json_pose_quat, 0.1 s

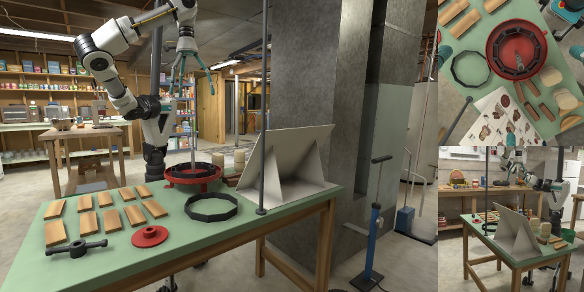R 474 -225 401, 0 0 -100, 0 100 0, 175, tips 0 -96 200, 83 48 200, -83 48 200. Base. Camera 1036 -909 342, -52 84 -18, 85 52 -1
{"arm": {"position": [0.474, -0.225, 0.401], "rotation": [0.001, 0.000, -1.000, 0.000], "gripper": 0.175, "thumb": [0.000, -0.096, 0.200], "index": [0.083, 0.048, 0.200], "middle": [-0.083, 0.048, 0.200]}, "base": [0.000, 0.000, 0.000]}

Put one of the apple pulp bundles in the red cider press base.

{"arm": {"rotation": [0.001, 0.000, -1.000, -0.001]}, "base": [0.025, 0.038, -0.017]}
